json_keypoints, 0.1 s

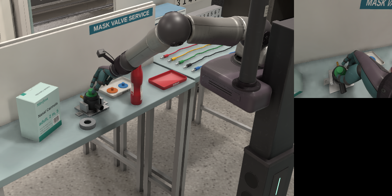R 515 394 996, 21 52 -83, 93 -37 0, 22, tips 15 21 125, 15 72 126, 6 43 74, -10 40 67, -21 39 60. Base. Camera -786 1077 1784, 70 -51 -50, -58 -81 3
{"arm": {"points": [490.1, 331.6, 1095.5, 495.5, 402.3, 996.4, 534.6, 386.6, 996.4], "thumb": [15.1, 20.6, 124.8], "index": [15.4, 72.3, 125.8], "middle": [6.3, 43.3, 74.4], "ring": [-9.9, 40.5, 66.5], "little": [-21.5, 38.9, 59.9]}, "base": [0.0, 0.0, 0.000]}

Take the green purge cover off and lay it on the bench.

{"arm": {"points": [492.1, 336.7, 1084.6, 497.4, 407.4, 985.5, 536.9, 391.6, 985.4], "thumb": [15.2, 20.3, 124.9], "index": [15.4, 72.5, 125.8], "middle": [6.2, 43.1, 73.9], "ring": [-9.9, 40.3, 66.6], "little": [-20.8, 39.3, 59.3]}}
